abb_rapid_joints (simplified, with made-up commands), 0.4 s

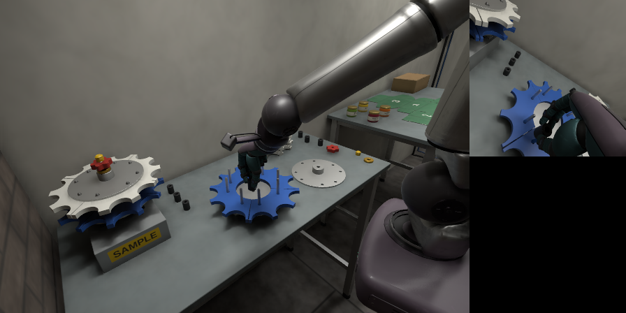R joints -18 0 7 124 -47 41 85, 431 86 1005, 0 0 -100, 89 -46 0, 14, tips 16 32 124, 24 61 125, 7 62 125, -10 42 56, -22 41 51. Torso joints 645. Base. Camera 112 516 1374, 57 -67 -48, -79 -61 -8
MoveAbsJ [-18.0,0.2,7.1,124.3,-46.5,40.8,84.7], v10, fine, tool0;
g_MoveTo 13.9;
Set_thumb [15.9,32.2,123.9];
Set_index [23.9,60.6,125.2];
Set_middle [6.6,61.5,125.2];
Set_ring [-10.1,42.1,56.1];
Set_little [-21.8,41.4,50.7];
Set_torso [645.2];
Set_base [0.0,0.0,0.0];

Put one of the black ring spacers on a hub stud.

MoveAbsJ [-16.4,-1.5,5.6,126.2,-46.7,39.8,84.1], v60, fine, tool0;
g_MoveTo 0.1;
Set_thumb [17.9,48.3,118.8];
Set_index [22.2,52.3,122.3];
Set_middle [6.3,53.3,122.0];
Set_ring [-10.6,41.6,56.7];
Set_little [-21.4,41.4,50.7];
Set_base [-0.1,-0.1,0.0];
